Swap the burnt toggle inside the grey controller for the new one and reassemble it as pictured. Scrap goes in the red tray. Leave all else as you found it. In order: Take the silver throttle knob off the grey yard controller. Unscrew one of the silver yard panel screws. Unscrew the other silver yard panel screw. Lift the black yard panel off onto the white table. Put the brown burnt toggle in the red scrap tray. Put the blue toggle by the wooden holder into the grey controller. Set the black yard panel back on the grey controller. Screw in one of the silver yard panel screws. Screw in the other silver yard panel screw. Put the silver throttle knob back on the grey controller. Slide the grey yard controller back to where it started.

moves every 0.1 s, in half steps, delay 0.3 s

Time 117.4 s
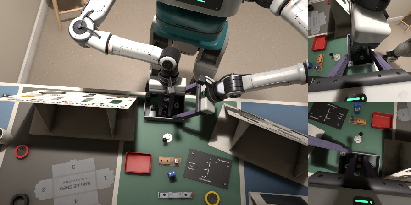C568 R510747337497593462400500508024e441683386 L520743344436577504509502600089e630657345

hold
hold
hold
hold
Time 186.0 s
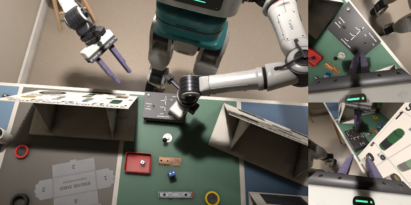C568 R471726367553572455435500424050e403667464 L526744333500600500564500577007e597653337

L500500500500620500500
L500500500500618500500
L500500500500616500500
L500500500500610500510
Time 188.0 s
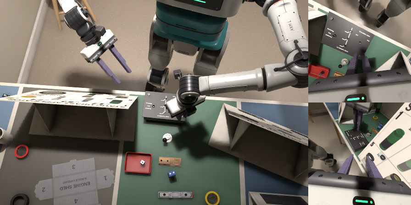C568 R471726367553572455435500424050e403667464 L526744333500600500583500556015e597653337

L500500500500380500500
L500500500500382500500
L500500500500382500500
L500500500500380500500e493484503
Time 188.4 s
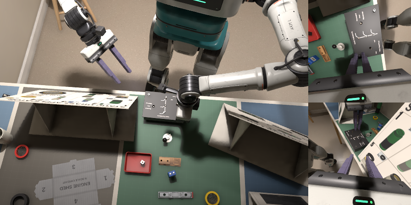C568 R471726367553572455435500424050e403667464 L526744333500600500507500600015e597652337

L500500500500380500500
L500500500500382500500
L500500500500382500500
L500500500500380500500
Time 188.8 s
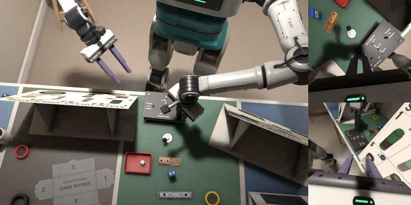C568 R471726367553572455435500424050e403667464 L526744333500600500435500576015e596650337

L500500500500380500500
L500500500500382500500e491480505
L500500500500384500500
L500500500500390500494
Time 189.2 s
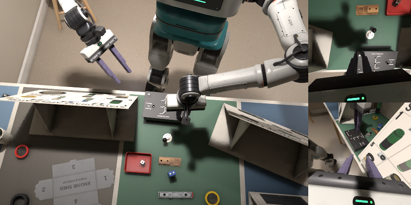C568 R471726367553572455435500424050e403667464 L526744333500600500400500496015e595647338

L500500500500414500500
L500500500500444498494
L500500500500472498500
L500500500500490500496
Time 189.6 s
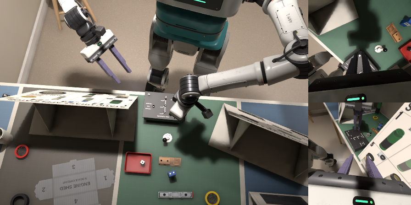C568 R471726367553572455435500424050e403667464 L526744333500600500448500415015e594644339

hold
hold
hold
L500500500500500500497
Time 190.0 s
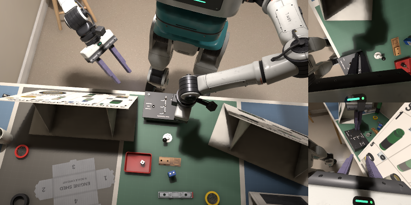C568 R471726367553572455435500424050e403667464 L526744333500600500472500404008e593643339

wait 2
L500500500500520500500
L500500500500544500500
L500500500500574500500
L500500500500600500500
L500500500500614500500
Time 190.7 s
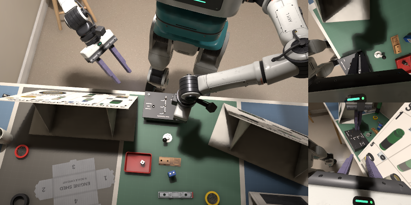C568 R471726367553572455435500424050e403667465 L526744333500600500467500406007e593643339

L500500500500618500500
L500500500500618500500e504506499
L500500500500618500500
L500500500500620500500
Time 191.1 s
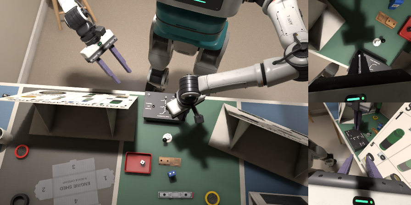C568 R471726367553572455435500424050e403667464 L526744333500600500415500448007e595646338

L500500500500620500500
L500500500500620500500
L500500500500620500500
L500500502500618500500e504506499
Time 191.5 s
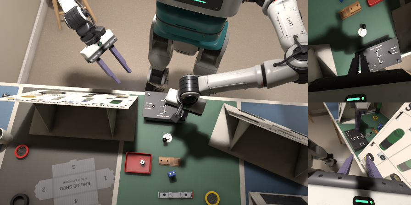C568 R471726367553572455435500424050e403667465 L526744333500600500410500545007e596649338

L500500502502618500500
L500500502502620500500
L500500500500620500500
L500500500500620500500e500504500
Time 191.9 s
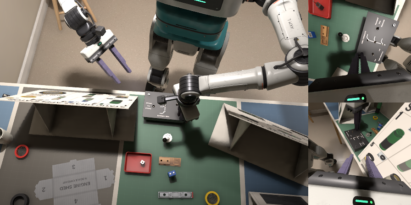C568 R471726367553572455435500424050e403667465 L526744333500600500479501598007e597651337

L500500500500620500500
L500500500500618500500
L500500500500618500500
L500500500500620500500e496504499
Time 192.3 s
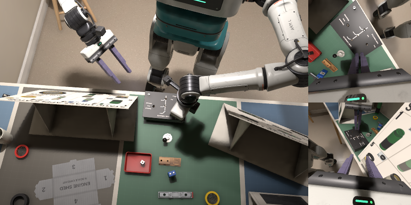C568 R471726367553572455435500424050e403667464 L526744333500600500555500584008e597653337

L500500500500620500500
L500500500500620500500
L500500500500620500500
L500502500500618500500
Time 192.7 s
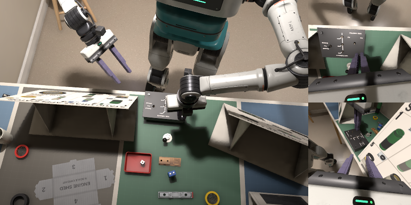C568 R471726367553572455435500424050e403667465 L526744333500600500600500499008e598655337

L500502500500610500500e498502500
L500502500500586500500
L498502500500558500500
L500502500498530500500
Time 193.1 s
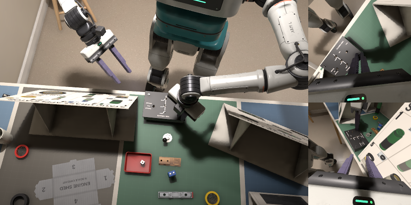C568 R471726367553572455435500424050e403667465 L526744333500600500570500429008e599656337

hold
L500502500500502500500
hold
hold
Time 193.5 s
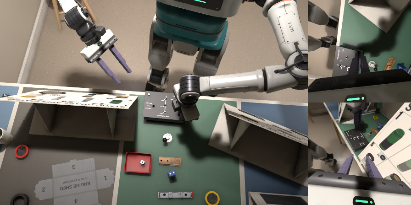C568 R471726367553572455435500424050e403667465 L526744333500600500530500405008e598656337

L500500500500500500512
hold
hold
hold
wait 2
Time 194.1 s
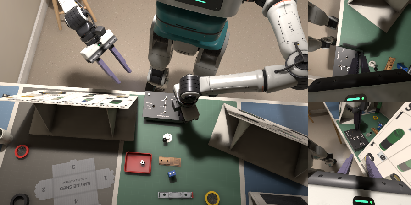C568 R471726367553572455435500424050e403667464 L526744333500600500530500404007e598656337

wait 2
L500494500500476500500
L500484500500448500500
L500474500500424500500
L498470502500408500500e502478502
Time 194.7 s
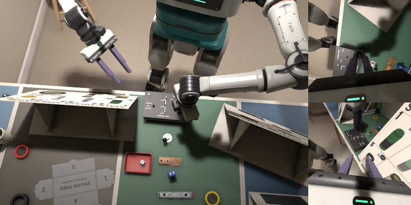C568 R471726367553572455435500424050e403667464 L526744333500600500530500404019e598656337

L495470503500398500500e497474504
L493474505500394500500e493478503
L486486512502392500500e488484502
L477496517502392500500e475486502
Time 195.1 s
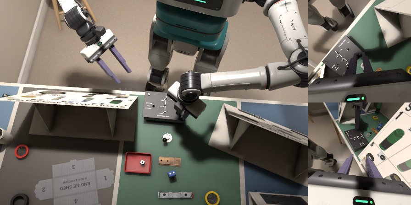C568 R471726367553572455435500424050e403667464 L526739333500600500574500433019e599653337

L472502520500392500500
L470500521500392500500
L472500522500392500500
L472502520500392500500
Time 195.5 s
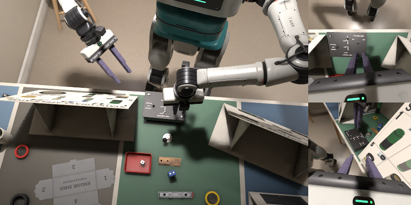C568 R471726367553572455435500424050e403667464 L522735336500600500599500517019e596649338

L472502520500392500500e466482507
L472500522500392500500
L472500522500392502500
L472500522500390502500
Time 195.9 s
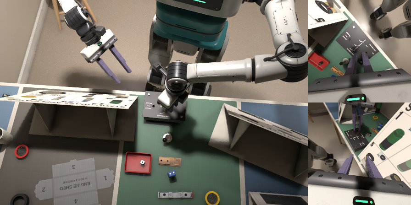C568 R471726367553572455435500424050e403667464 L516736340500600500555500583019e589648338

L470500520500390500500
L472500520500392500500
L472502520500392500500e465480515
L472500522500392500500
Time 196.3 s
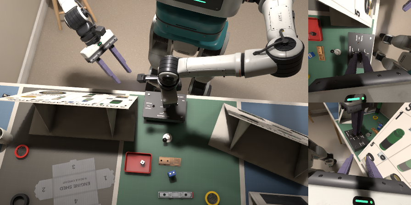C568 R471726367553572455435500424050e403667464 L510736345500600500476500597019e582644340

L472500520500392500500
L472502522500392500500
L472500520500392500500
L472500520498392500500
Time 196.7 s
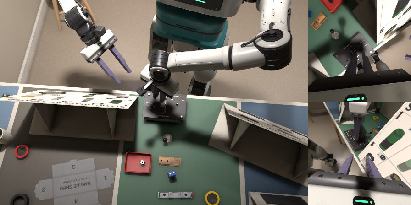C568 R471726367553572455435500424050e403667464 L504736349500600500418500558019e573640343

L474502520498392500500
L477506519500394502500
L484518512500404500500
L491528507500418500500
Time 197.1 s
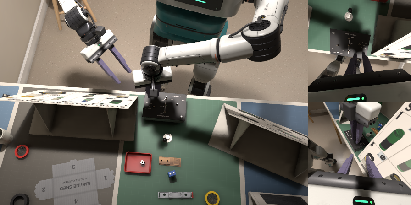C568 R471726367553572455435500424050e403667464 L497736354501600500404500470019e566637347

L493530503500438500500
L498522502500458500500e486496510
L500512500500478500500
L500504500
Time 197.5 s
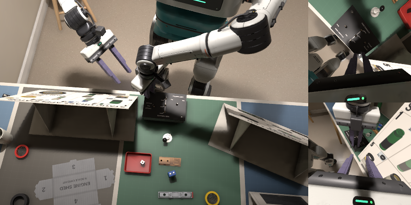C568 R471726367553572455435500424050e403667464 L494741356500600500444500417019e559635351

hold
hold
L500500500500500502480
hold
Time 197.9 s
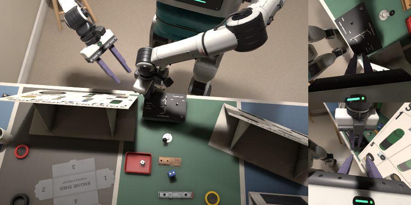C568 R471726367553572455435500424050e403667464 L494743356501600500457500410019e557635352

hold
hold
hold
hold
hold
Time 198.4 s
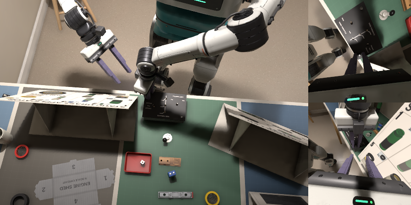C568 R471726367553572455435500424050e403667464 L494743356500600500457500410019e557635352

hold
hold
hold
L500500500500510498500
L500500500500530498500
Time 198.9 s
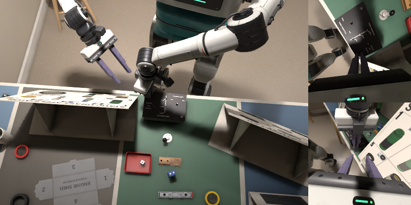C568 R471726367553572455435500424050e403667464 L494743356500600500457500410007e557635352

L500500500500558500500
L500500500502588500500
L500500500502606500500
L500500500500614500500
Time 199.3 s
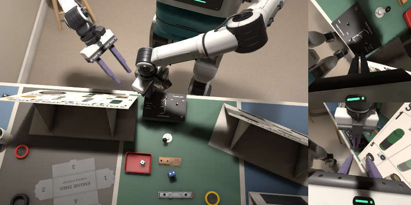C568 R471726367553572455435500424050e403667464 L494743356500600500443500418007e557635352

L500500500500618502500
L500500500500620500500
L500500500500620500500
L500500500500618500500
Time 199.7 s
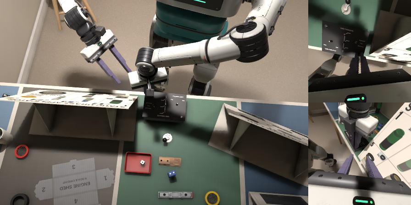C568 R471726367553572455435500424050e403667464 L494743356500600500401500484007e560640348

L500500500502618500500
L500500500502620500500
L500500500500620500500e505512495
L500500502500618500500
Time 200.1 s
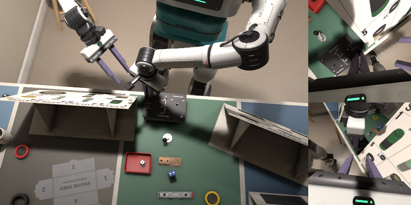C568 R471726367553572455435500424050e403667464 L494743356500600500426501568007e562645346

L500500502500618500500
L500500502502620500500
L500500500502620500500
L500500500500620500500
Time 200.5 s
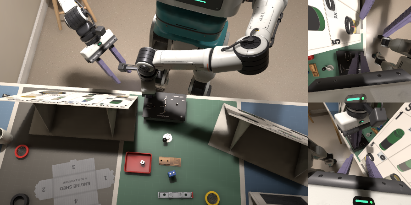C568 R471726367553572455435500424050e403667464 L494743356500600500507500600007e563649344

L500500500500618500500
L500500500500618500500e502506498
L500500500500620500500
L500500500500620500500
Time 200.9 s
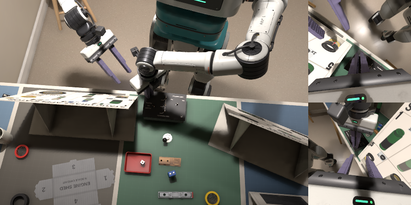C568 R471726367553572455435500424050e403667464 L494743356500600500583500556007e565653343

L500500500500618500500
L500500500500618500500
L500500500500618498500
L500500500500616498500
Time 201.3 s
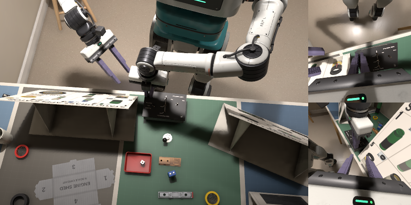C568 R471726367553572455435500424050e403667464 L494743356500600500595500470007e565655342

L500500500500598500510
L500500500500572500508
L500500500500532500500
L500500500500488500500
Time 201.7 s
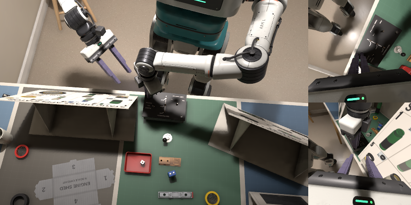C568 R471726367553572455435500424050e403667464 L494743356500600500539500408007e565658342

L500500500500446500500e498490502
L500500500500412500500
L500500500500392500500
L500500500500384500500
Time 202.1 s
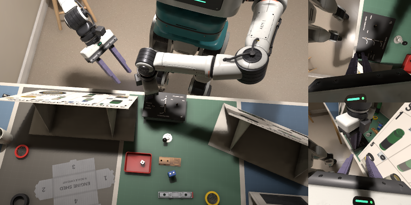C568 R471726367553572455435500424050e403667464 L494743356500600500529500404015e566658342

L500500500500382500500
L500500500500382500500e495486503
L500500500500380500500
L500500500500380500500
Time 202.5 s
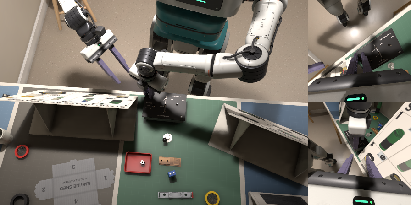C568 R471726367553572455435500424050e403667464 L494743356500600500589500455015e565656342

L500500500500382500500
L500500500500382500500
L500500500500380500500
L500500500500380500500e495482505
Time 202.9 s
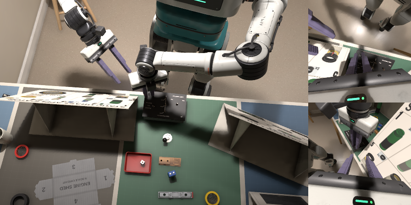C568 R471726367553572455435500424050e403667464 L494743356500600500591500542015e565654343

L500500500500382500500
L500498500500382500500
L500498502500380500500
L500500500498380500500
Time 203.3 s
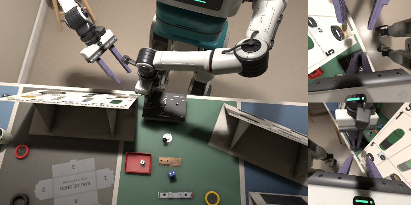C568 R471726367553572455435500424050e403667464 L494743356500600500524500597015e564651343

L500500500500382500500
L500500500500382500500e494476509
L500500498500380500500
L500500500500380500500
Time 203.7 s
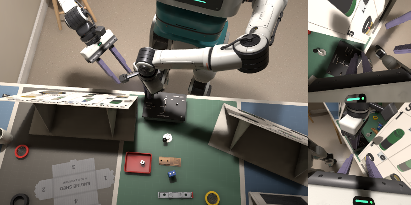C568 R471726367553572455435500424050e403667464 L494743356500600500448500585015e563648345

L500500500500382500500
L500500500500382500500
L500500500500382500500
L502500502500384498500
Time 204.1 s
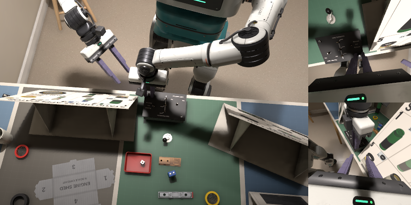C568 R471726367553572455435500424050e403667464 L494743356500600500400500501015e561643347

L500500500500402500484
L498500500500430500500
L500500500500458500500
L500498500500482500500
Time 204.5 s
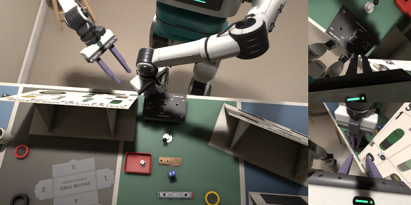C568 R471726367553572455435500424050e403667464 L494743356500600500434500425015e559638349

hold
hold
hold
hold
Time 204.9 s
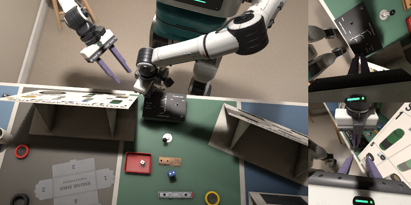C568 R471726367553572455435500424050e403667464 L494743356500600500457500410007e558636351

L500500500500520500500
L500500500500544500500
L500500500500574500500
L500500500500600500500
L500500500500612500500
L500500498500616500500
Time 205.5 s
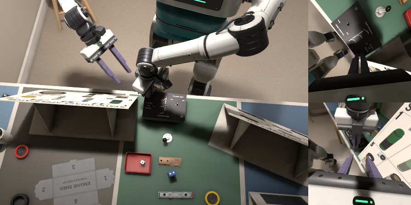C568 R471726367553572455435500424050e403667465 L494743356500600500443500418007e558637350

L500500498500618500500e508516491
L500500500500620500500
L500500500500620500500
L500500500500618500500
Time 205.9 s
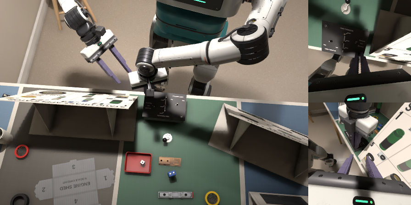C568 R471726367553572455435500424050e403667465 L494743356500600500404500474007e561643347

L500500500500618500500
L500500500500620500500
L500500500502620500500
L500500500502618500500
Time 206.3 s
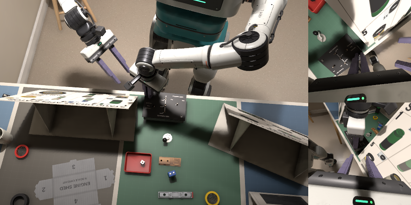C568 R471726367553572455435500424050e403667465 L494743356500600500419500559007e562646345

L500500502500618500500e503512496
L500500502500620500500
L500500502500620500500
L500500500502620500500
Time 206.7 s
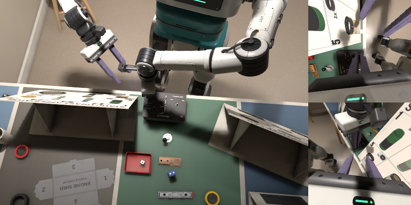C568 R471726367553572455435500424050e403667465 L494743356500600500507500600007e564651344

L500500500502620500500
L500500500500618500500e502506498
L500500500500618500500
L500500500500620500500
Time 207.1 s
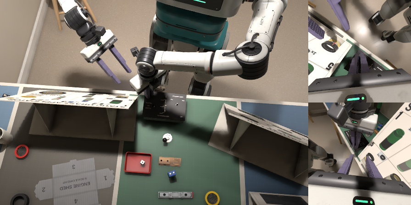C568 R471726367553572455435500424050e403667465 L494743356500600499576500565007e565654343

L500500500500620500500
L500500500500618500500
L500500500500616500500
L500500500500610500510
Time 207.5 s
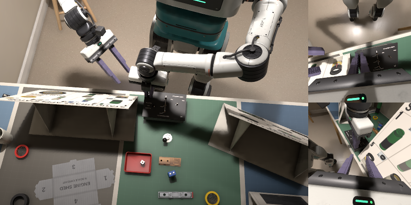C568 R471726367553572455435500424050e403667465 L494743356500600500595500470007e565656342

L502500500500586500508e500498500
L502500500500554500500
L500500500498510500500
L500500500500468500500
